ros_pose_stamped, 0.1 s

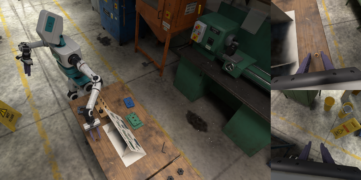R 428 -124 1049, 34 6 -94, 15 -99 0, 40. L 310 840 920, 10 39 -92, 97 -23 0, 44. Base. Camera 599 1519 2310, -48 -46 -75, -72 69 4
right_pose: {position: {x: 0.4276, y: -0.1240, z: 1.0490}, orientation: {x: -0.982, y: -0.076, z: -0.173, w: 0.015}}
right_gripper: {position: 0.0401}
left_pose: {position: {x: 0.3104, y: 0.8399, z: 0.9196}, orientation: {x: -0.769, y: -0.606, z: -0.163, w: 0.127}}
left_gripper: {position: 0.0436}
base: {forward: 0.0000, left: 0.0000, turn_left: 0.000}

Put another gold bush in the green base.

left_pose: {position: {x: 0.3113, y: 0.8388, z: 0.9159}, orientation: {x: -0.769, y: -0.605, z: -0.164, w: 0.127}}
base: {forward: -0.0001, left: 0.0000, turn_left: 0.000}
